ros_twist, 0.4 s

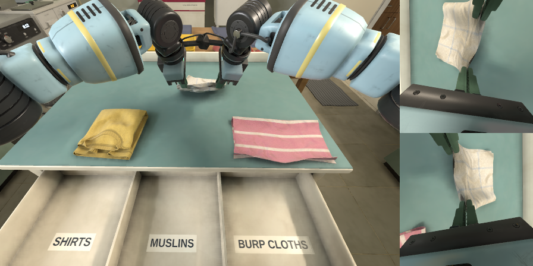R 712 -64 865, 40 17 -90, 91 0 41, 4. L 712 52 865, 41 -14 -90, -91 1 -41, 2. Base. Head 0 48. Camera 239 0 1149, 67 0 -74, 0 -100 0

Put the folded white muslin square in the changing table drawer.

right_twist: {linear: {x: -0.010, y: 0.000, z: 0.010}, angular: {x: 0.00, y: -0.07, z: 0.00}}
right_gripper: {position: 0.006}
left_twist: {linear: {x: -0.012, y: 0.000, z: 0.010}, angular: {x: 0.00, y: -0.08, z: -0.02}}
left_gripper: {position: 0.000}
cmd_vel: {linear: {x: 0.000, y: 0.000}, angular: {z: 0.000}}
head: {pan: 0.00, tilt: 0.00}
